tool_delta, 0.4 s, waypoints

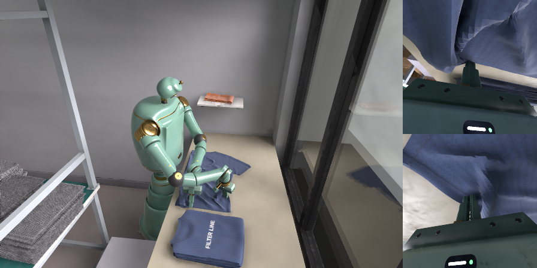R 161 1057 1158, 10 98 15, -83 0 55, 4. L -57 1060 1077, -9 87 -49, 98 0 -18, 0. Base. Camera 1877, 0 47 88, 100 -1 0

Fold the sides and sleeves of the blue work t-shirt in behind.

R500500502500500500503 L502500503500500500500 B500500500
